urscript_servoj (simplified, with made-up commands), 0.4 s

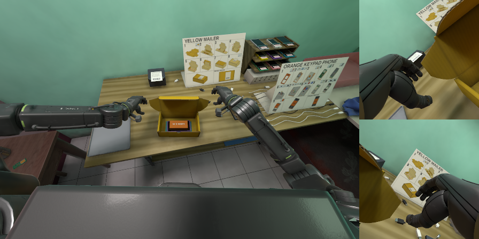R joints 16 41 -27 122 14 -53 43, 541 -166 165, 44 21 -87, 88 10 46, 40, tips 13 13 104, 18 66 105, 4 65 105, -11 66 102, -23 68 92. L joints 91 63 -123 127 3 -47 105, 495 188 135, 30 -19 -94, -94 10 -32, 41, tips 12 -12 105, 18 -66 105, 4 -65 105, -10 -66 102, -23 -68 92. Torso joints 754. Base. Head 1 57. Camera 121 3 611, 54 1 -84, 1 -100 0
right: servoj([0.2738, 0.7071, -0.4667, 2.1298, 0.2472, -0.9278, 0.7471])
right: rq_move(129)
right: set_thumb([0.013, 0.013, 0.104])
right: set_index([0.018, 0.066, 0.105])
right: set_middle([0.004, 0.065, 0.105])
right: set_ring([-0.011, 0.066, 0.102])
right: set_little([-0.023, 0.068, 0.092])
left: servoj([1.5866, 1.0969, -2.1405, 2.2144, 0.0568, -0.8238, 1.8272])
left: rq_move(126)
left: set_thumb([0.012, -0.012, 0.105])
left: set_index([0.018, -0.066, 0.105])
left: set_middle([0.004, -0.065, 0.105])
left: set_ring([-0.010, -0.066, 0.102])
left: set_little([-0.023, -0.068, 0.092])
set_torso([0.754])
set_base([0.000, 0.000, 0.0000])
set_head([0.0148, 0.9972])

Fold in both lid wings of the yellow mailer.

right: servoj([0.3785, 0.6356, -0.5199, 2.0077, 0.2984, -0.9535, 0.7155])
right: set_thumb([0.013, 0.014, 0.104])
left: servoj([1.5839, 0.9842, -2.0689, 2.0127, 0.0249, -0.7184, 1.9057])
left: set_thumb([0.012, -0.013, 0.105])
left: set_ring([-0.010, -0.067, 0.102])
set_base([0.000, 0.000, -0.0002])
set_head([0.0129, 0.9968])
